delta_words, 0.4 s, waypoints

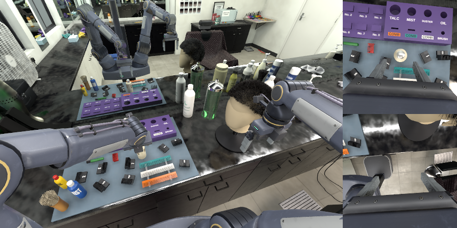R 316 439 316, 0 100 0, 96 0 29, 110. L -146 541 382, -13 91 40, 96 0 30, 68. Base. Camera 682, 0 67 74, 100 0 0

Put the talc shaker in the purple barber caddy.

R right 0 L left 3 down 30 away 15 tipaway 0 B500500500
